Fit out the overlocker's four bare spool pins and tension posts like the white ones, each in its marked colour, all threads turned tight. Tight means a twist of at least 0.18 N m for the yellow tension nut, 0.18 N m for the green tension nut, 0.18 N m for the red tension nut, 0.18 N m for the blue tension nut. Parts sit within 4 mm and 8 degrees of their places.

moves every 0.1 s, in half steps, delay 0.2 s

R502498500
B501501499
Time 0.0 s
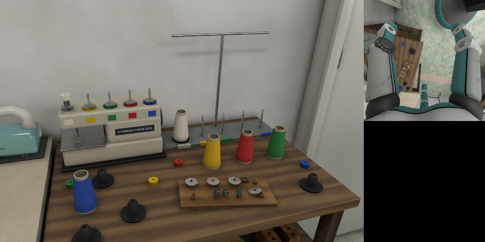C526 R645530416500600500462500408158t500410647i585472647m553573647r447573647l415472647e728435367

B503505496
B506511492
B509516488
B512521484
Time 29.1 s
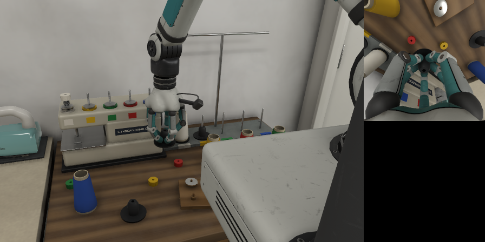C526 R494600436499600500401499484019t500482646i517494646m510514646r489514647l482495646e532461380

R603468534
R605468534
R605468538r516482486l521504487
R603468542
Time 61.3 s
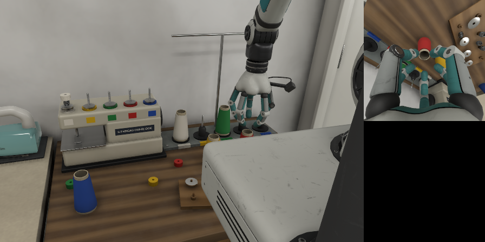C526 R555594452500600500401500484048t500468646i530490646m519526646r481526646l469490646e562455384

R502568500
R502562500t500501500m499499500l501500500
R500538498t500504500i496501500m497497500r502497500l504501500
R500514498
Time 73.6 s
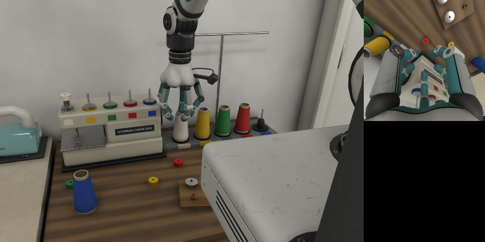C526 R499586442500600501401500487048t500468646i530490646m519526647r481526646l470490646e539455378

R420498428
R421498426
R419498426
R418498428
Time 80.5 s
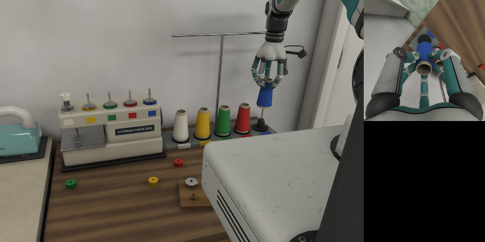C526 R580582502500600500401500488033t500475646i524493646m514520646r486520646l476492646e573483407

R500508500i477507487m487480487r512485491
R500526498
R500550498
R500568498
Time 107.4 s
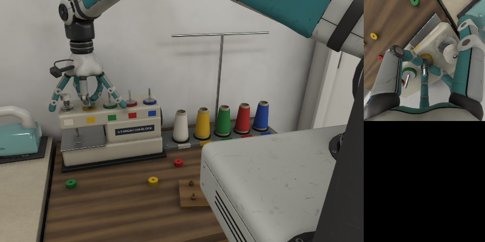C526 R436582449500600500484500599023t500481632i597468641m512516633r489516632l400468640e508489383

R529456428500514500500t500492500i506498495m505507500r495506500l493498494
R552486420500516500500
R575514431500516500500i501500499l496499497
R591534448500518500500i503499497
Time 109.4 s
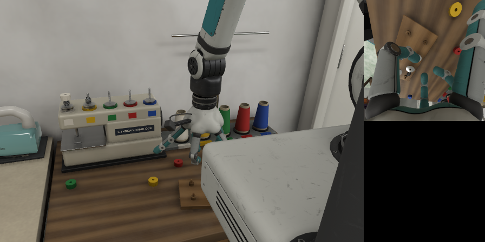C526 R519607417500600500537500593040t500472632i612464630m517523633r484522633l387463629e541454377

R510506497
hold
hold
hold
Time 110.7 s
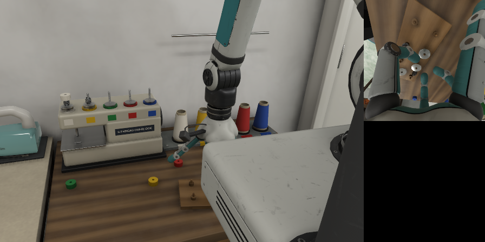C526 R526612415501600500539500592040t500472632i612464630m517523633r484522633l387463629e543455380

R502550500t500502500i501500499m499498499r501499500
R502530498t500505500m497496499r503496500
R502512498m497496500
Rt500504500m497496500r503496500
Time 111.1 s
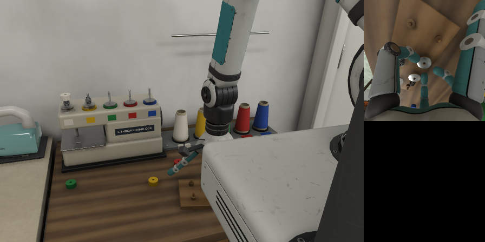C526 R526624415501600500539500592039t500473632i612464630m517523633r484522633l387463629e539464388

Rt500504500i502499498m497496500r503496500
Rm497496500
Rt500500499i501499498m499499499r501499499l501500501
Rt500502497i499500501m499498497r502498497l504501504
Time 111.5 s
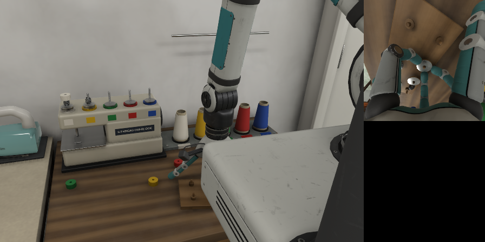C526 R526626415501600500539500592029t500478632i611464631m514518633r487518633l387463629e538466389

R502498498i497501503l506502505
R502496498t500504498i497501503m498497498r502497498l506502505
R502494498i497501503l504502504
R502492498t500504499i496501503r501497499l506502505
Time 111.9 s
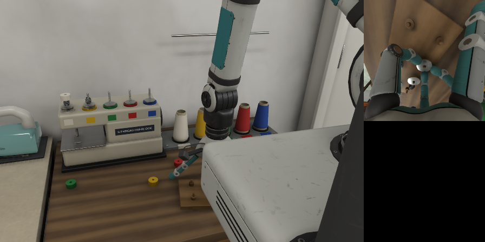C526 R526625415501600500539500592027t500478631i609464633m513517631r488517632l392465633e538465388

R502490498t500504498i496502503m497497498r502496498l506502505
R502484500t500505497i496501503
R498466502i498501502m497496498r502495498
R487450505500498500500
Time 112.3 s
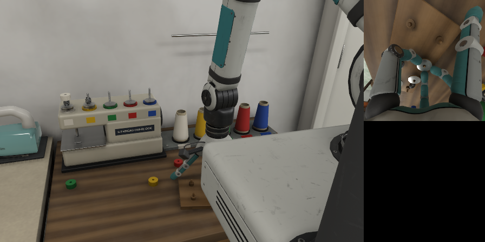C526 R526624415501600500539500592027t500478632i603466637m513517632r488517632l397467638e539464388

R461438512500490500500
R432432520500480500500i499500500r502495497
R415432524500476500500
R413434526500476502500i498501501r503496497l501500501
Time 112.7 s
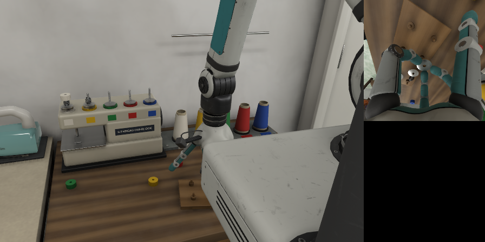C526 R522615417501600500536500593026t500478632i601467640m513517633r488517633l399467639e539458382

R413436528500478502500i495502503
R413438528500478500500
R411440528500476500500i495502503
R411440528500476502500
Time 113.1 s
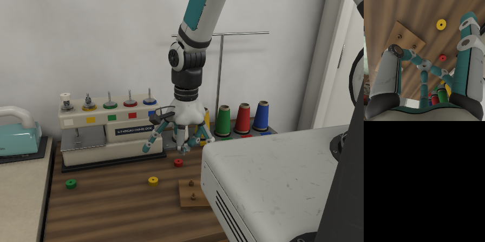C526 R503601422500600500520500598026t500478632i598468641m513517633r487517633l401468640e536454374

R411438528500478502500
R411438528500478500500i498500501
R411440528500476500500
R413442532500476502500
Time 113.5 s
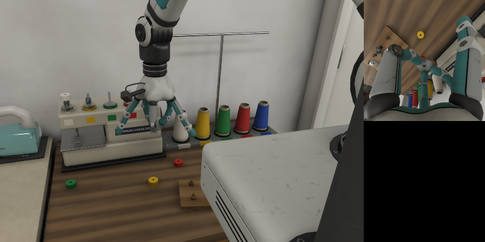C526 R484589429500600500503500600026t500478632i594470643m513517633r487517633l402468641e531455372

R414444540500478502500
R417448546500478500500
R428458562500478500500
R441472575500478502500
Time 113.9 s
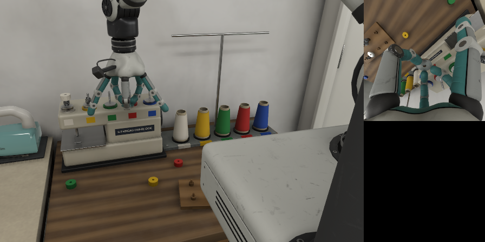C526 R464576436500600500485500599026t500478632i592470644m513517633r487517633l402468641e524460373

R463494571500486502500
R481508554502494502500
R493506529
hold
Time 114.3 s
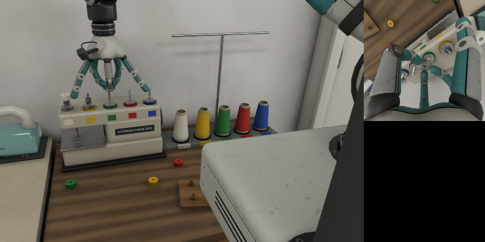C526 R451572451501600499471501596026t500478632i592470644m513517633r487517633l402468641e516475382

hold
hold
R502506498
R502510498
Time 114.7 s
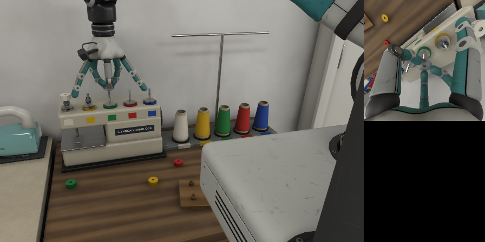C526 R450572454500600500470500596026t500478632i592470644m513517633r487517633l402468641e516476383

R502510498
R502506498
R504506498
R504506498
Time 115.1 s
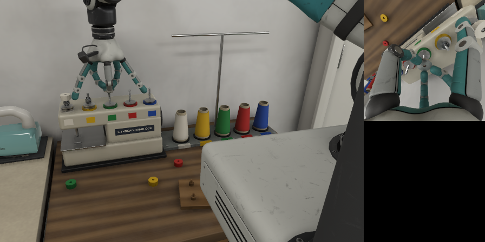C526 R450574454500600500471500596026t500478632i592470644m513517633r487517633l402468641e516477383

hold
hold
hold
R502498498
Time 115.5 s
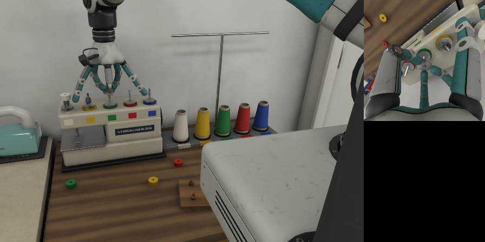C526 R450576454500600500471500596026t500478632i592470644m513517633r487517633l402468641e516478383

R502500498
R502516498
R502532498
R502538498
R502532498t500504498m498497498r503497497
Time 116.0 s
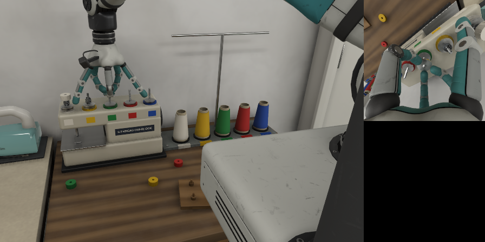C526 R450578454500600500471500596026t500478632i592470644m513517633r487517633l402468641e515478384

R504516498500500500500t500501499m499499499r501499499l499500500
Rt500499500m500501500r500501500
Rr499501500
Rt500499500m501501500
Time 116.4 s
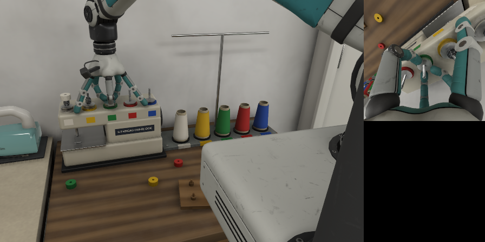C526 R450584454500600500471500596027t500478632i592470644m513517632r488517633l402468641e514481385

Rt500498500i504499498m502502500r498503500l498499498
Rt500497500i512496492m502503500r497504500l492497494
Rt500497500i515495489m502503500r498503500l489496492
Ri514495489l489497492
R502496498i510497492l493498494
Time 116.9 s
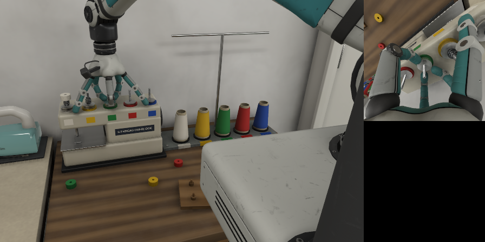C526 R450584454500600500471500596033t500475632i599468640m514519633r485520632l397466638e514481385

Ri506498495l496499496
Ri504499497
hold
hold
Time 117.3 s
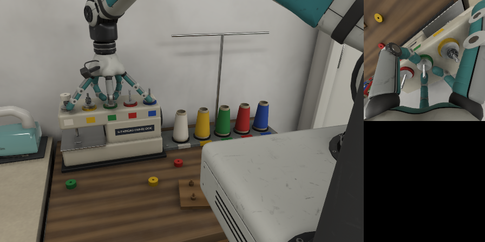C526 R450584454500600500471500596036t500474632i611464631m515521633r485521633l389464631e514481385

R502466498l499500499
R508436497t500498500m501502500r499502500
R531428487
R559446473500498500500
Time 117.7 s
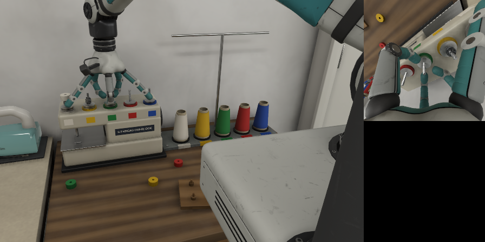C526 R450577454500600500471500596036t500474632i613463629m516521633r485521633l388464629e516478383

R582478465
R594512461500498500500
R598534459
R596540459498498498500
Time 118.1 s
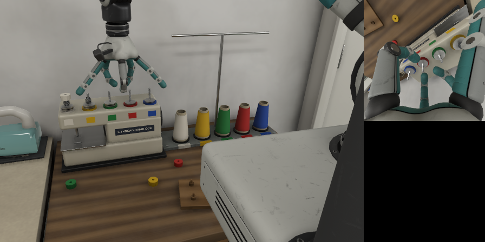C526 R463572448500600501470499595040t500472632i613463629m516523633r484523633l387464629e522466379

R594544461498498498500
R594546461500498500500
R594544461500498500500
R596544459500498500500
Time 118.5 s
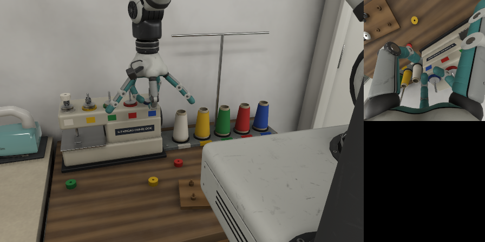C526 R483581440500600500468500595040t500472632i613463629m516523633r484523633l387464629e531457375

R594544461500498500500
R594544461500498500500
R594544461500498498500
R594546461500498498500
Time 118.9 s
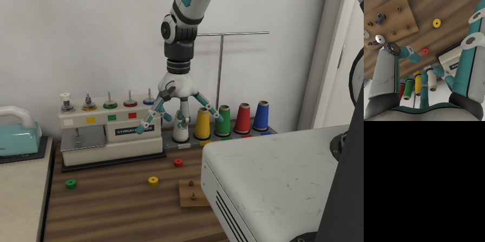C526 R503591432499600500467500594040t500472632i613463629m516523633r484523633l387464629e538453374

R594546461500498500500
R594546461500498500500
R592546460
R588546462500498498500
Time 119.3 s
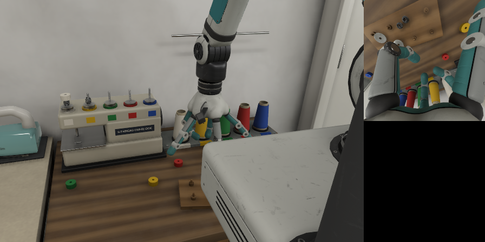C526 R522601424499600500465500594040t500472632i613463629m516523633r484523633l387464629e544451375

R571542469
R550534477
R527518488500500500500
hold
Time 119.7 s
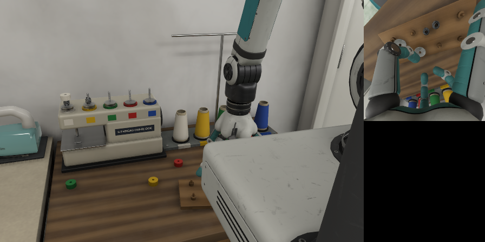C526 R539611417500600500464500593040t500472632i613463629m516523633r484523633l387464629e550453380

hold
R500498498
hold
hold
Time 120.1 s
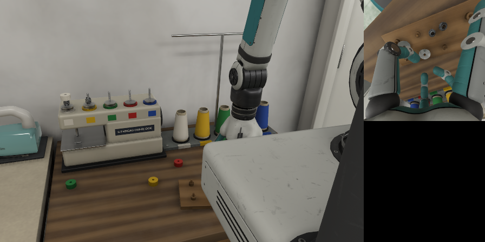C526 R541612416500600500464500593040t500472632i613463629m516523633r484523633l387464629e551454382

R502500500
hold
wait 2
R502526498
R502554498
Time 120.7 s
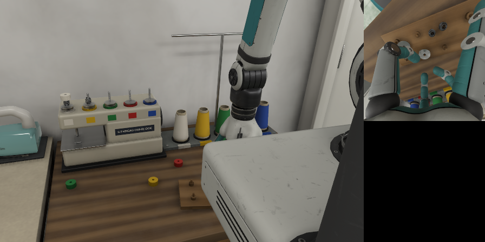C526 R541612416500600500464500593040t500472632i613463629m516523633r484523633l387464629e551454382

R500564498
R500552498t500502500m499499500r501498500
R502530498t500505500m497496500r503496500
R502510498r503496500
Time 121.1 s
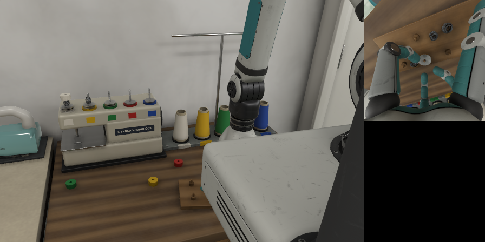C526 R541622416500600500464500593040t500472632i613463629m516523633r484523633l387464629e549461389

R502500498t500504500m497496500r503496500
Rt500504500m497496500r503496500
Rt500499500m500499500r500499500
Rt500501498i499500501m499498498r501498498l502500502
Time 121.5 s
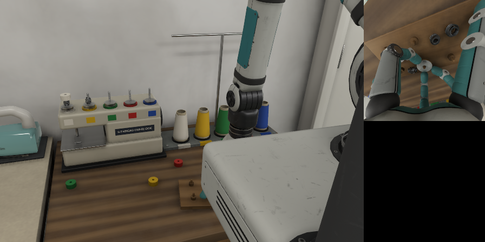C526 R541626416500600500464500593030t500477632i613463629m514519633r486519633l387464629e548464391

Rt500502497i497501503m498498497r502498497l504501504
Rt500504498i495502504m498497498r502497498l505502505
R502496500i495502504m498498499r502498499l506502505
R502494500i496501503l505502504
R502492498t500504498i494502505m498497498r502497498l505502504
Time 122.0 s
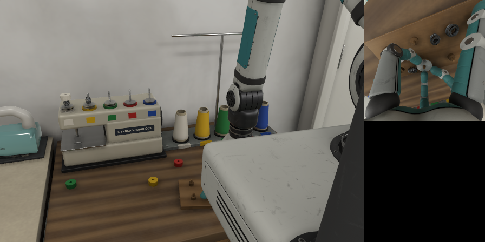C526 R541626416500600500464500593028t500477631i610464632m513518632r487518632l390464632e548464391

R502490498t500504498i494502505r502496498l506502505
R500484498t500505497i494502504m497496497l506502504
R496468500i494502504l506502504
R487450505i495502503l503501502
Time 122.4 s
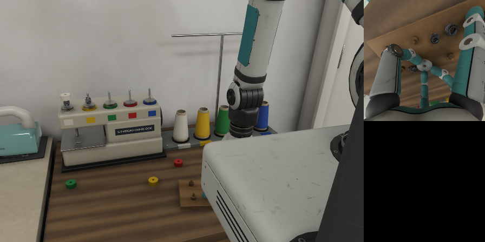C526 R541624416500600500464500593028t500478632i604466637m513518632r487518632l396467637e549463391

R460436514i493502504l505501503
R431432524
R415432530i495502503
R413436532i496502502l502501501
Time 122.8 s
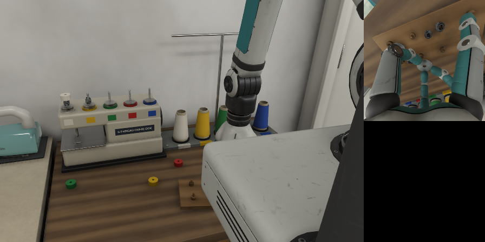C526 R537615418500600500464500593028t500478632i597469641m513518632r487518633l402468641e548457384

R411438532
R411438532i497501501l502501501
R411438532
R411440532
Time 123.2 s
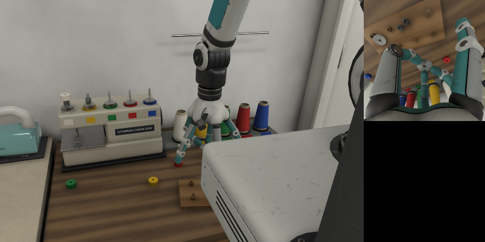C526 R518601424501600500464500593028t500478632i591471644m513518632r487518633l406470643e543452376

R411440532r503495497l502501501
R411440532
R412440534
R412442538
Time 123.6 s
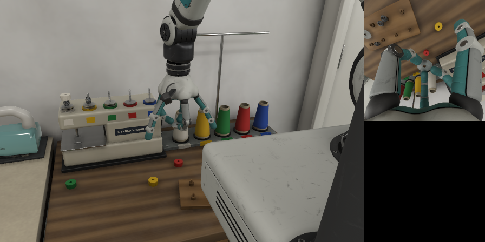C526 R498589431500600500464500593028t500478632i589471645m513518632r487518633l407470644e537452372

R414444542l502500500
R417448548
R428458566
R441472577
